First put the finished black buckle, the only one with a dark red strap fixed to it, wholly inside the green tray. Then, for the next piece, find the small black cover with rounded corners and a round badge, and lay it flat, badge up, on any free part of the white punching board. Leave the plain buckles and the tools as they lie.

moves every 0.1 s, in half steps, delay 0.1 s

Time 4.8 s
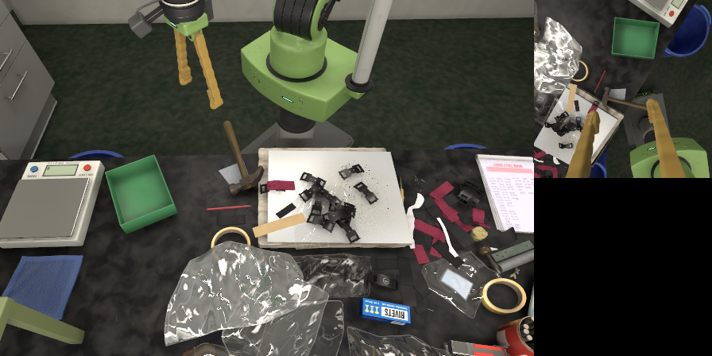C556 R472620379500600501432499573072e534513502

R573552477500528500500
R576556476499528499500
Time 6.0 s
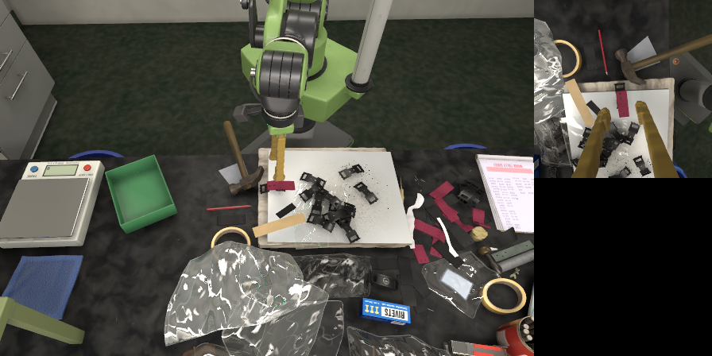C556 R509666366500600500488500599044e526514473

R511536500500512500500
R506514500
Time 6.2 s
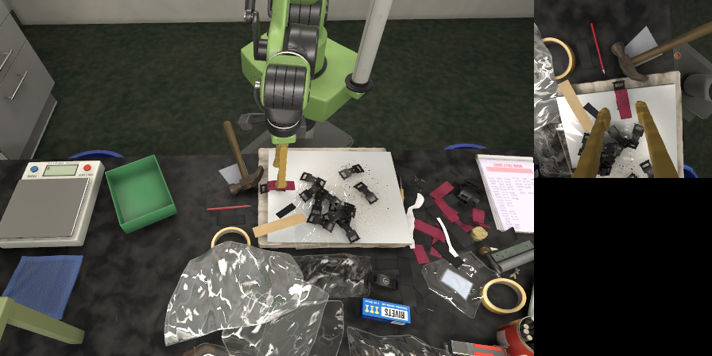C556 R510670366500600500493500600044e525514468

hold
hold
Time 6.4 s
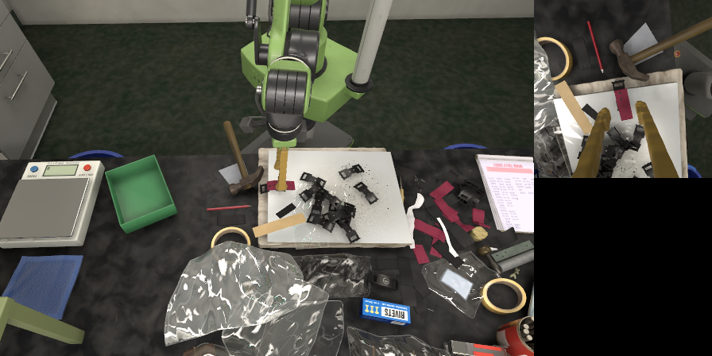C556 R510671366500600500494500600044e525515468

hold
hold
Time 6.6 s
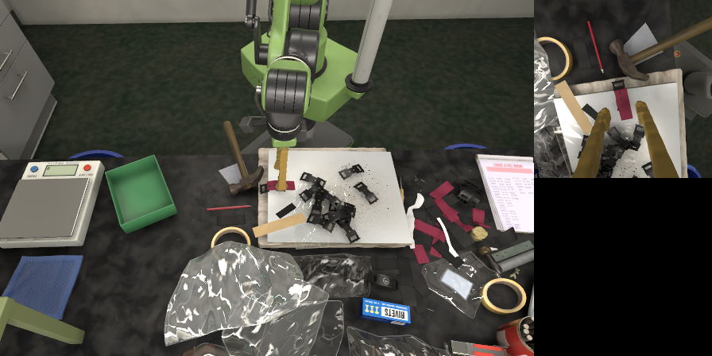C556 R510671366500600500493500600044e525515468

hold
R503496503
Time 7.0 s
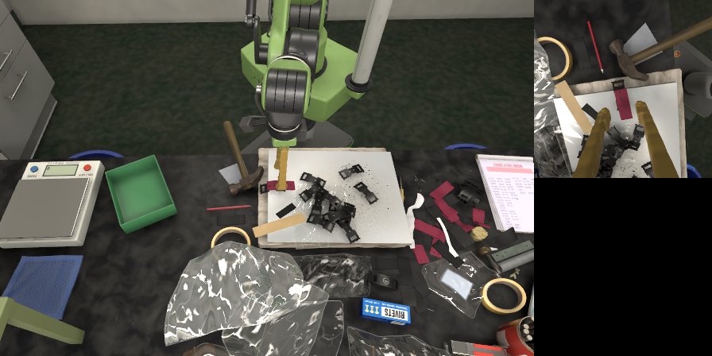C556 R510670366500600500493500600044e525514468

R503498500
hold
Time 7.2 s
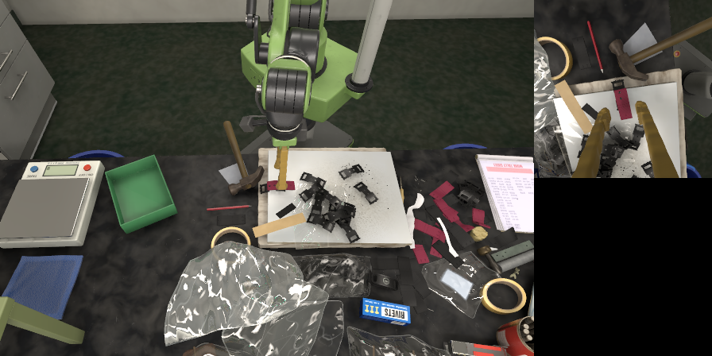C556 R510670366500600500493500600044e525514468

R501502501
R500518500
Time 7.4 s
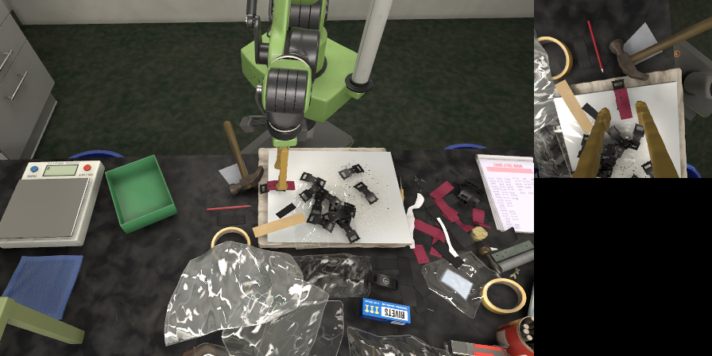C556 R510671366500600500493500600044e525514468

R500532500
R500538500500498500500
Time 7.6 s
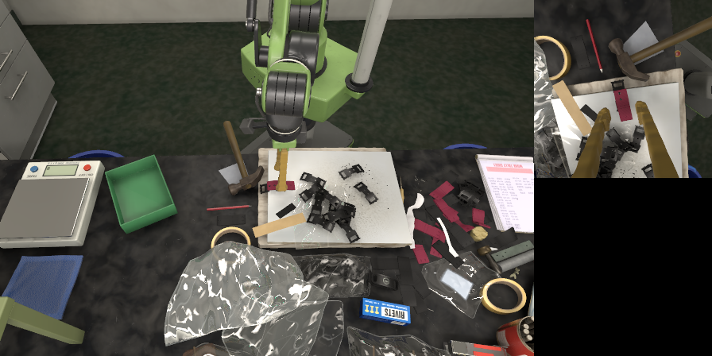C556 R510674366500600500493500600044e525515464

R501536501
R501528499
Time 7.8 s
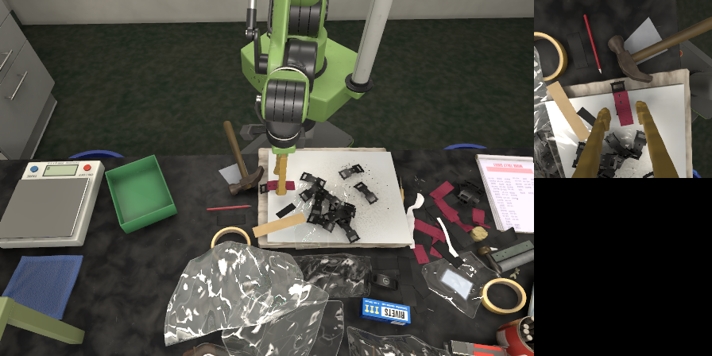C556 R510678366500600500492500600044e524516460

R501518501
hold
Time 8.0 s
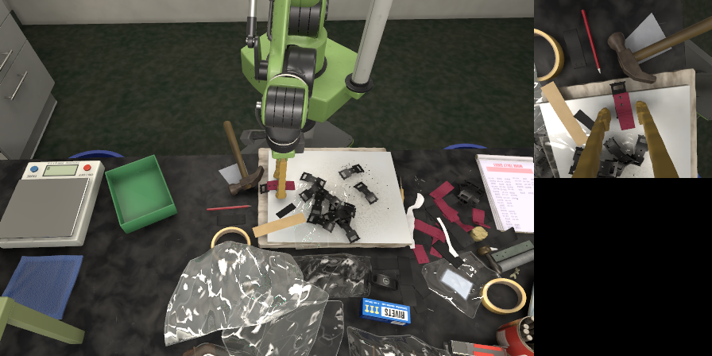C556 R510681366500600500492500600044e524517458

R501500501
hold
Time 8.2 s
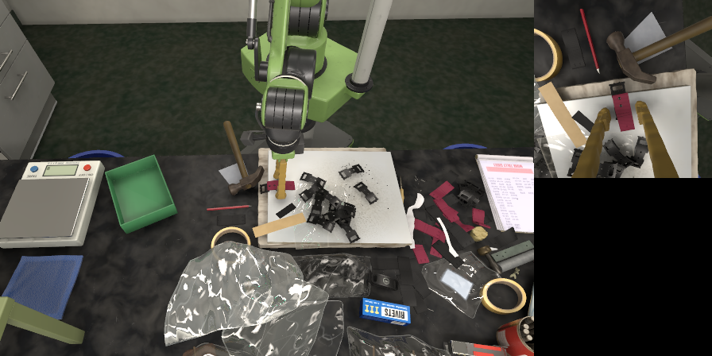C556 R510681366500600500492500600044e524517458

R503500500500500500473
hold
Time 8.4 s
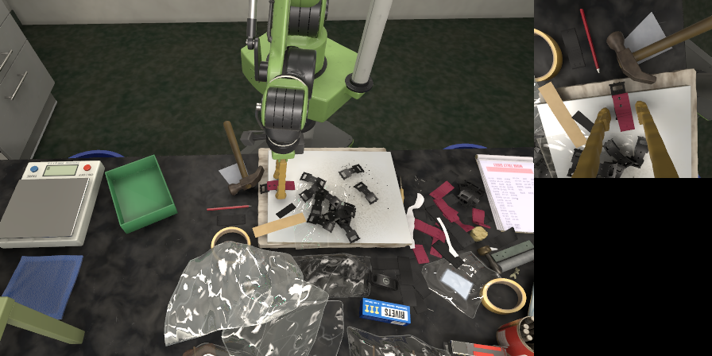C556 R510681366500600500492500600044e524517457

hold
R501500501
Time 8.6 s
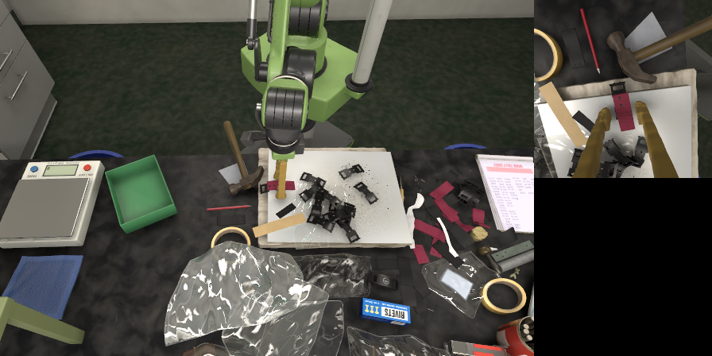C556 R510681366500600500492500600035e524517457

hold
hold
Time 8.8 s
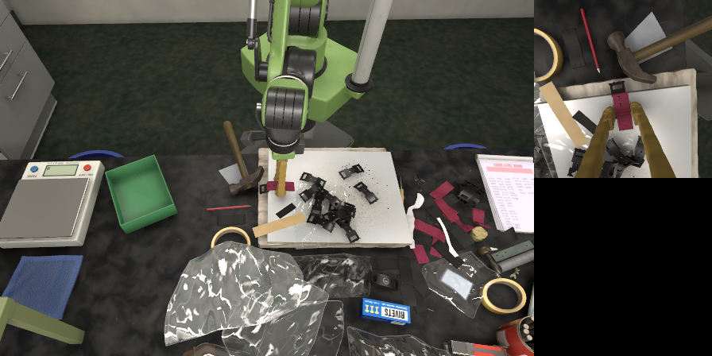C556 R510680366500600500492500600023e524517458

hold
hold
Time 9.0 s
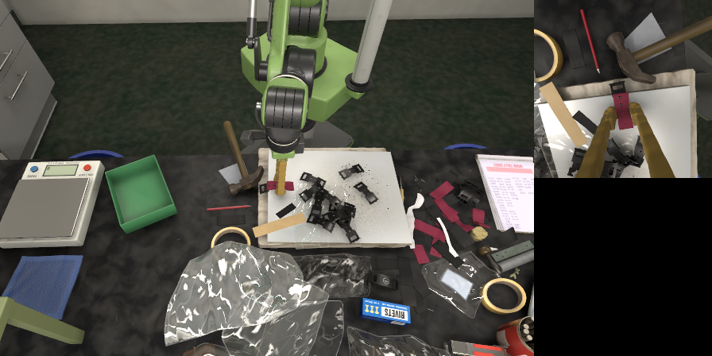C556 R510680366500600500492500600022e524517458

R503500500499500499493
R503486500499500499504
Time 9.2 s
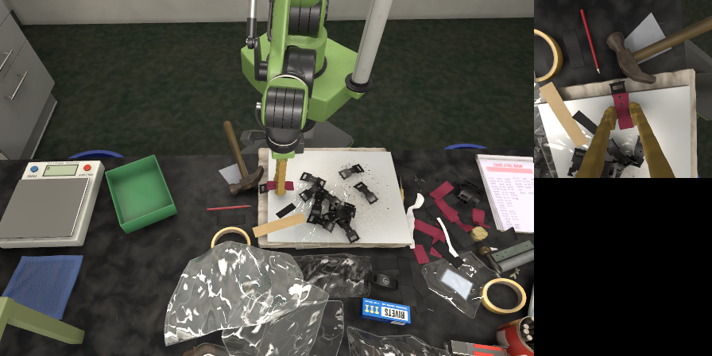C556 R510680366500600500492500600022e524517458

R501470501
R501452501
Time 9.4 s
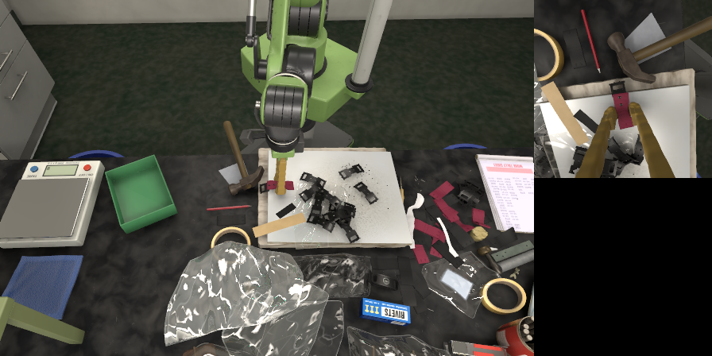C556 R510678366501600500492500600022e524516461

R501448501
R501466501
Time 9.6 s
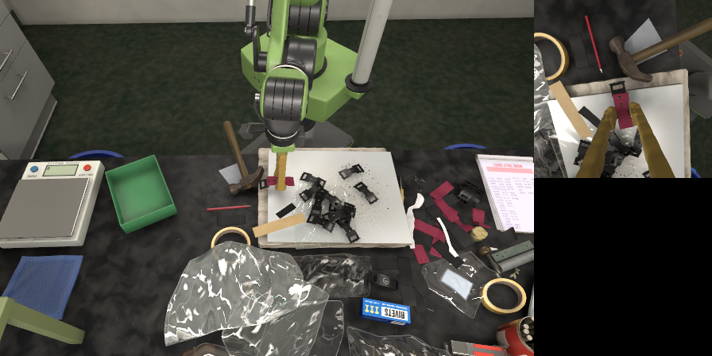C556 R510672366501600500492500600022e525515466

hold
hold
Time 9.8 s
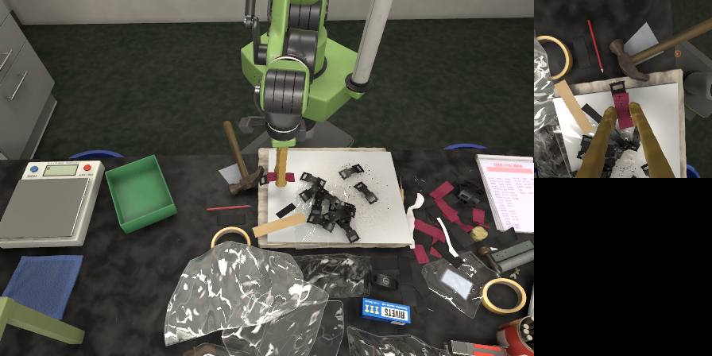C556 R510671366501600500492500600022e525515467

hold
R482490502500504503500
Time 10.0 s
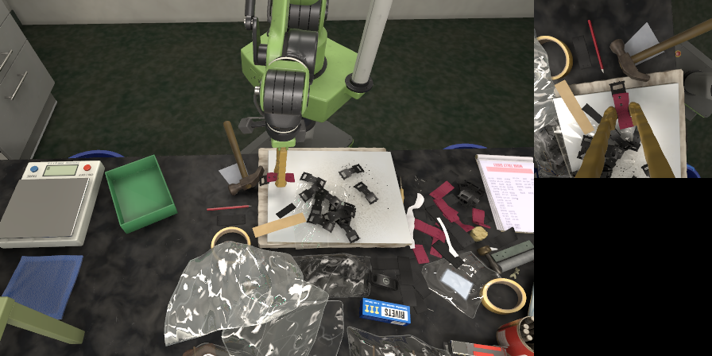C556 R510671366501600500492500600022e525515467

R458482500500506503500
R434476499500508503500
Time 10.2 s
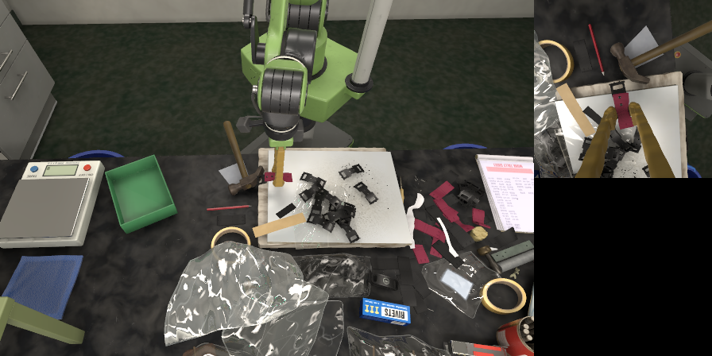C556 R505669366500600500495500600022e525514469

R418476498500510503500
R405482500500512506500
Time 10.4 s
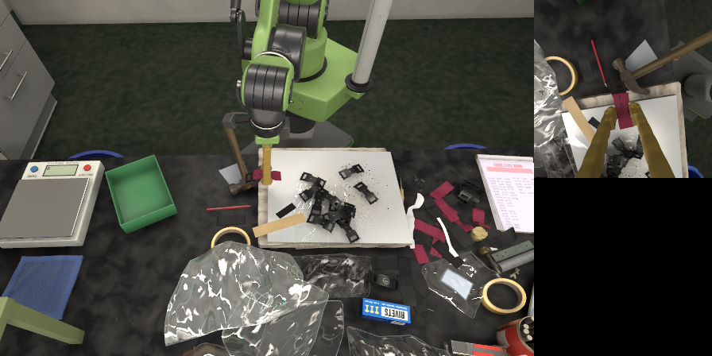C556 R497667365500600500498500600022e523514469

R398488498500512506500
R395494498501512507500
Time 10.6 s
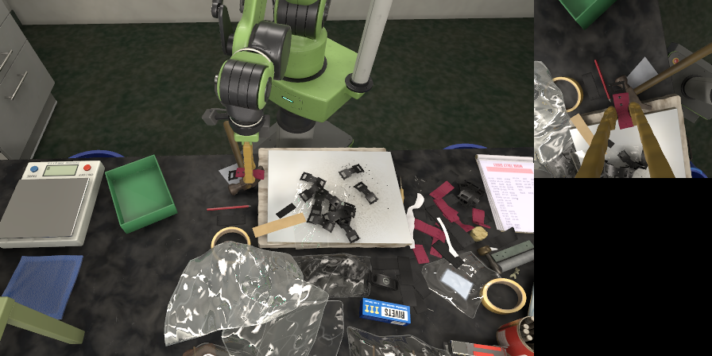C556 R486666365499600500503500600022e521515469

R395498498501514507500
R395498498500514506500
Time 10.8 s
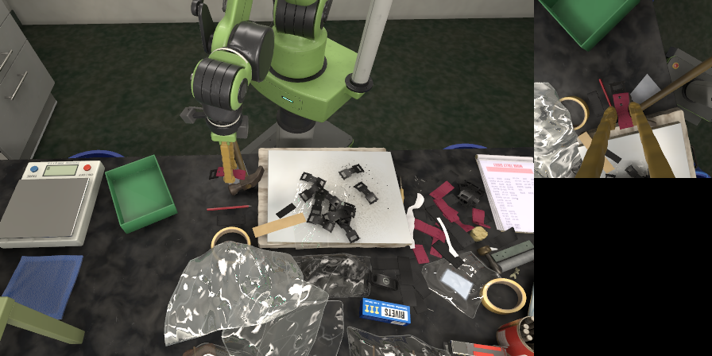C556 R475666365497600501508499600022e518515466

R395498498500512506500
R394498497501512507500
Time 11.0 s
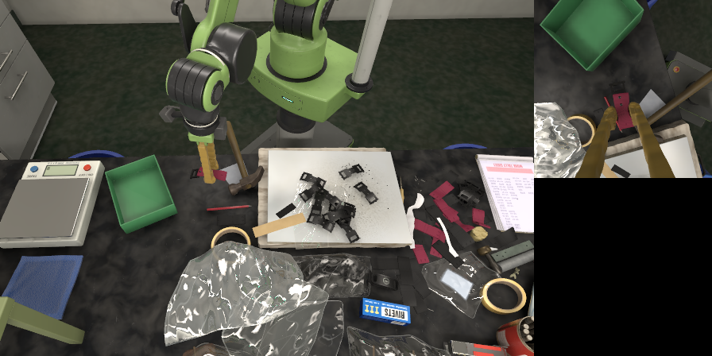C556 R463666365496600501513500599022e515516464

R394498497500514508500
R395498498499514507500
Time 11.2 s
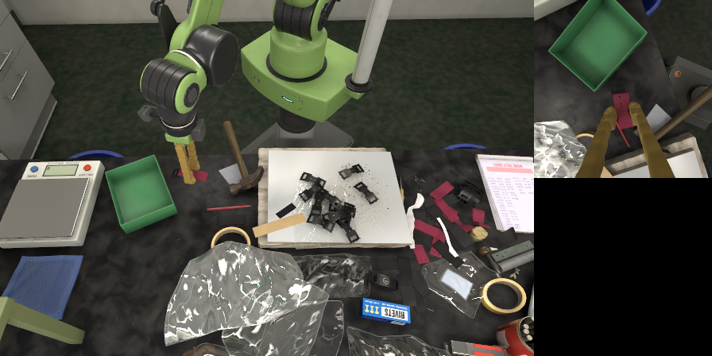C556 R452666364494600502518499598022e511517461

R397500500500512506500
R397508497500512506500
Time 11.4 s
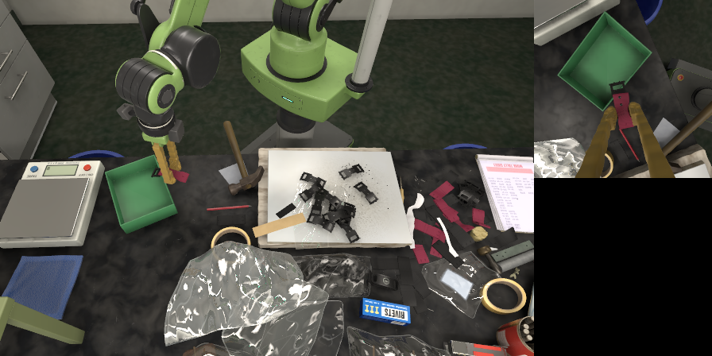C556 R441666364493600502522500598022e507519458

R402518497500512506500
R425546499500510506500
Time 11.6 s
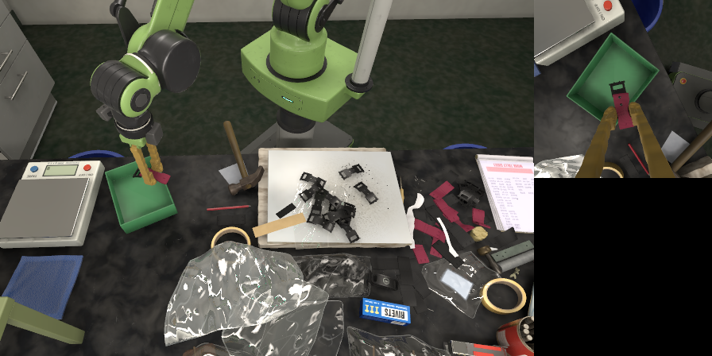C556 R430668364492600502527500596022e502521455

R450572499501508504500
R476578499
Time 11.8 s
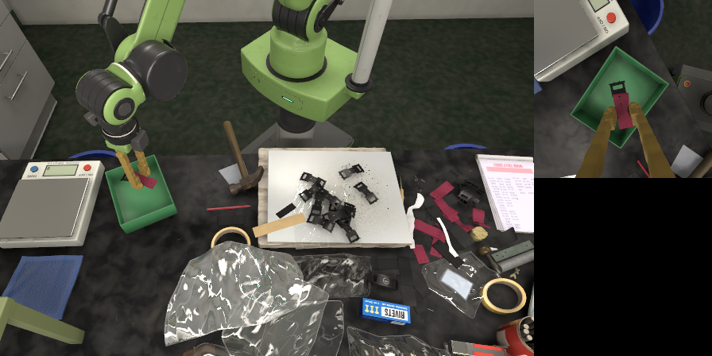C556 R424676364491600503529500596022e496524449

R494566500
R501548501
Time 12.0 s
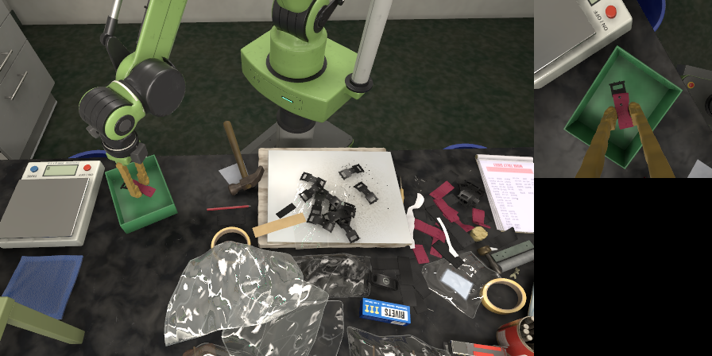C556 R423683364490599503530500595022e493527445

R503532500500500500522
R501514501
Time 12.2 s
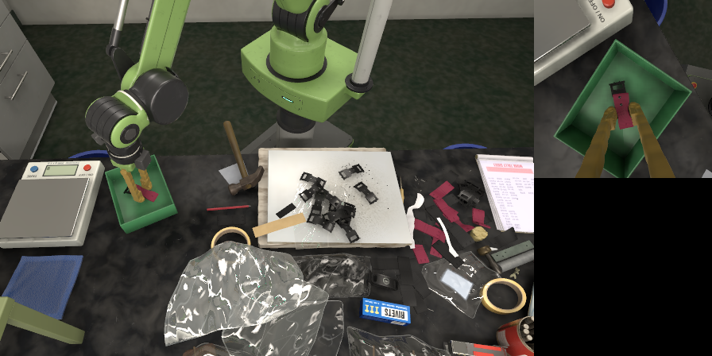C556 R423687364490599503530500595022e491529442

hold
hold
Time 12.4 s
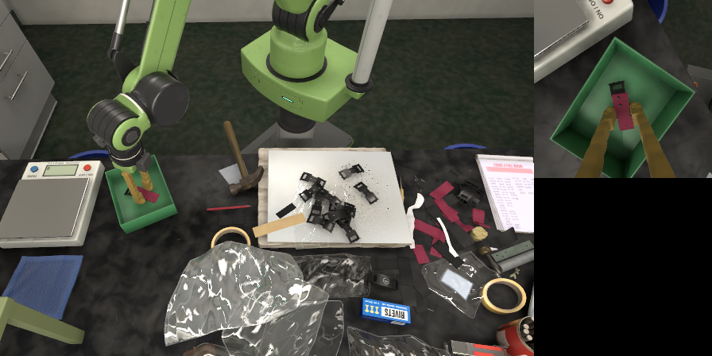C556 R423688364490599503530500595032e491529442

hold
hold
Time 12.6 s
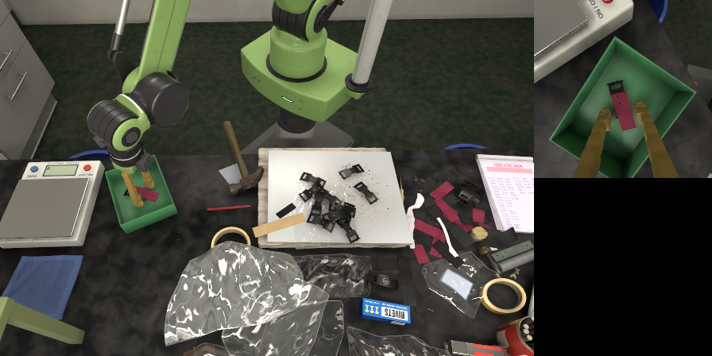C556 R423688364490599503530500595044e491529442

hold
hold
R501472501
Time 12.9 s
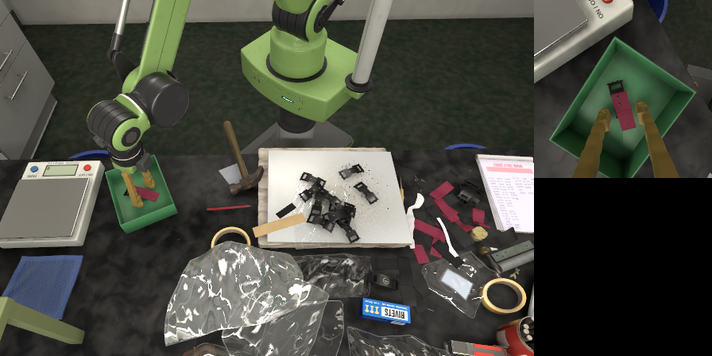C556 R423688364490599503530500595044e491529442

R503444500
R508418500
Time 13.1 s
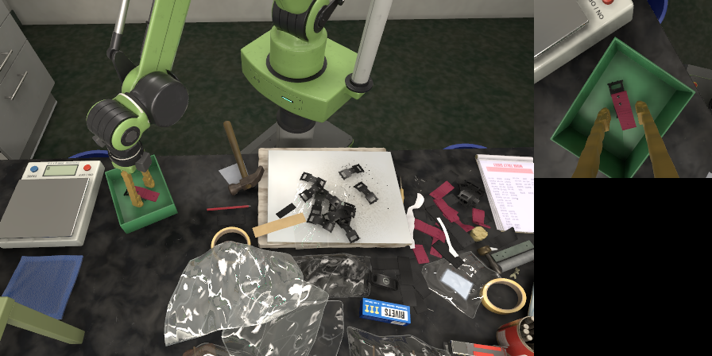C556 R423684364490599503530500595044e493527445

R517408494
R545416485
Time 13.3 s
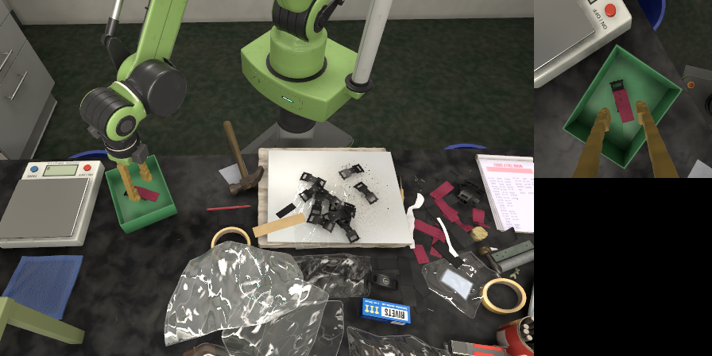C556 R424678363491600503530500595044e495525448

R573438474
R593466465499500499500
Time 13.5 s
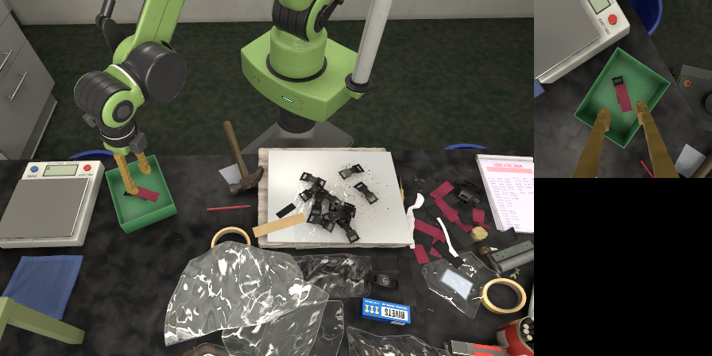C556 R430667361490599503530500595044e503521454

R601486462
R603496461
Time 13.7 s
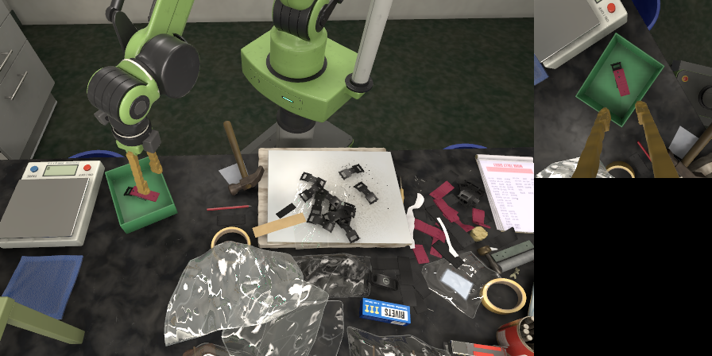C556 R440665357491600503530500595044e507520454

R606498461499500496500
R604498462
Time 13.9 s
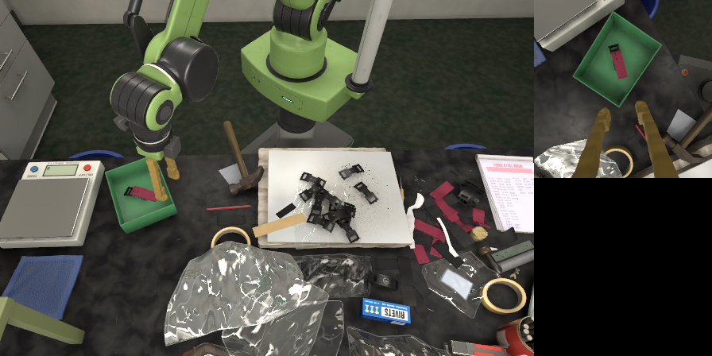C556 R451664353491600503530500595044e510520454

R604498462499500496500
R604498462499500496500
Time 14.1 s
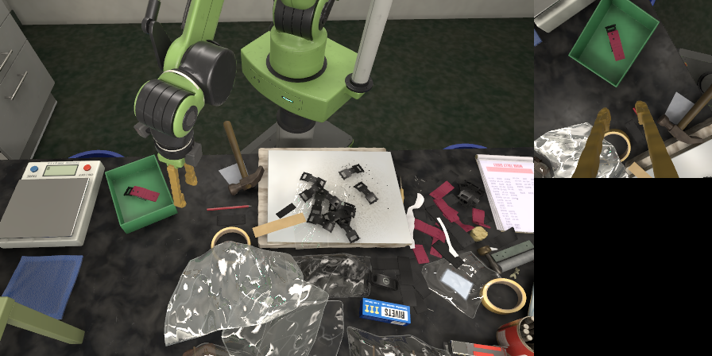C556 R462664349492600503530500595044e513519453

R604498462
R606498461499500496500
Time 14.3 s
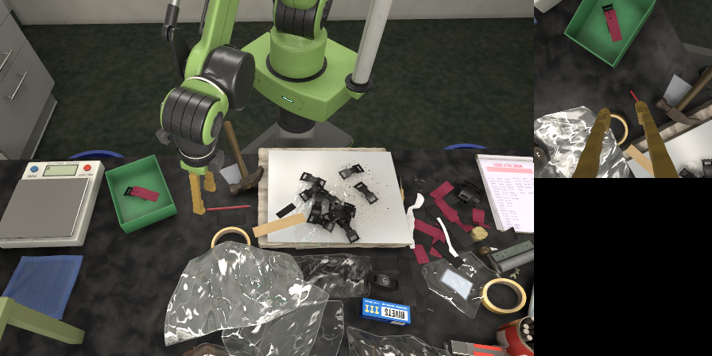C556 R473664344493600502530500595044e516519452

R606498461
R603498461499500496500
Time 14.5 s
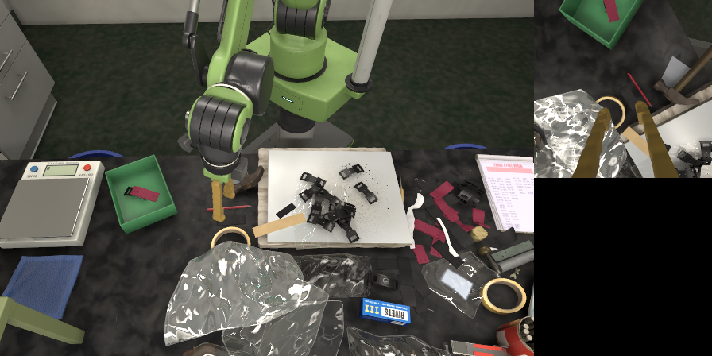C556 R484664340493600502530500595044e519520450

R603498461499500496500
R604498462499500496500
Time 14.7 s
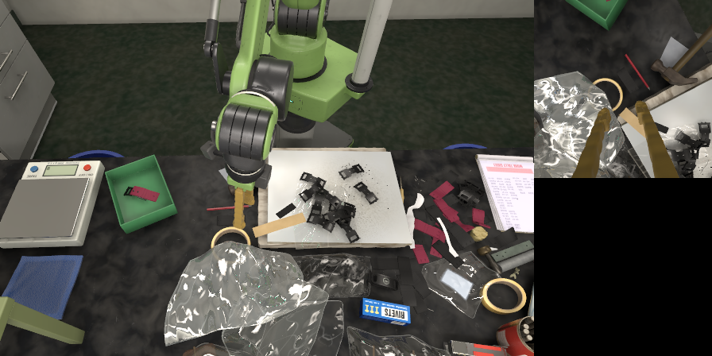C556 R494664336494600502530500595044e521520448

R604498462499500496500
R604498462499500496500
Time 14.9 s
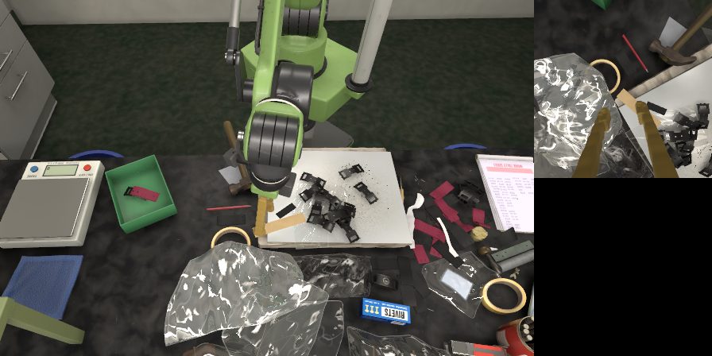C556 R506664332495600502530500595044e524521445

R604500462499500496500
R604500462499500496500
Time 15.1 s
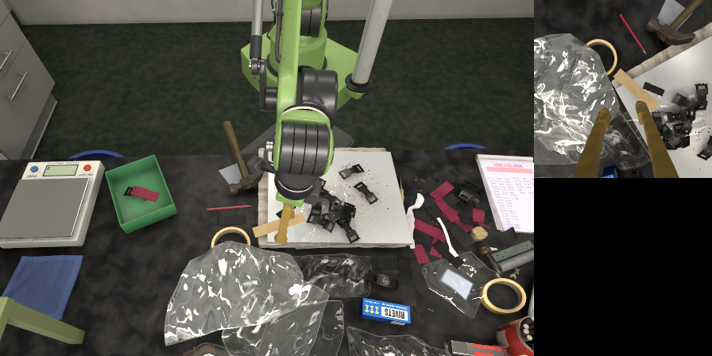C556 R516664327495600501530500595044e527522442

R603498463499500496500
R603498461499498496500
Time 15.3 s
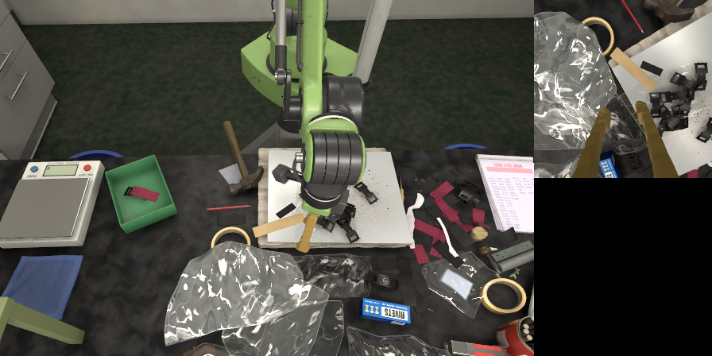C556 R527664323496600501530500595044e531524439

R603500461499498496500
R603504463499500496500
